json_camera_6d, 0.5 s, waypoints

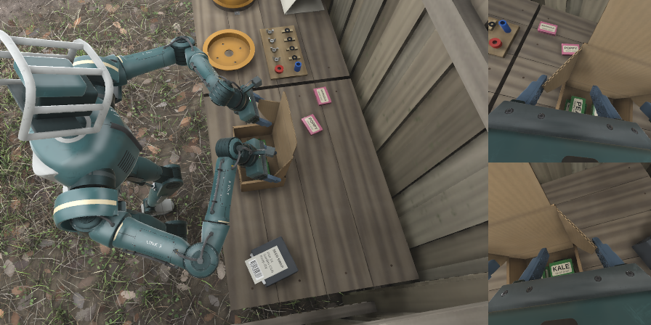R 97 12 1075, 66 24 71, 10 91 -40, 84. L 69 -173 1155, 65 16 74, 21 90 -38, 84. Base. Camera 1171, 0 -40 -92
{"right": {"position": [0.097, 0.012, 1.075], "rotation": [0.746, -0.334, -0.576, 0.100, 0.912, -0.399], "gripper": 0.084}, "left": {"position": [0.069, -0.173, 1.155], "rotation": [0.730, -0.406, -0.550, 0.215, 0.900, -0.379], "gripper": 0.084}, "base": [0.000, 0.000, 0.000]}

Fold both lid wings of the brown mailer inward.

{"right": {"position": [0.096, 0.012, 1.075], "rotation": [0.746, -0.336, -0.575, 0.103, 0.911, -0.400], "gripper": 0.031}, "left": {"position": [0.069, -0.173, 1.154], "rotation": [0.731, -0.404, -0.549, 0.212, 0.900, -0.380], "gripper": 0.035}, "base": [0.000, -0.001, -0.001]}
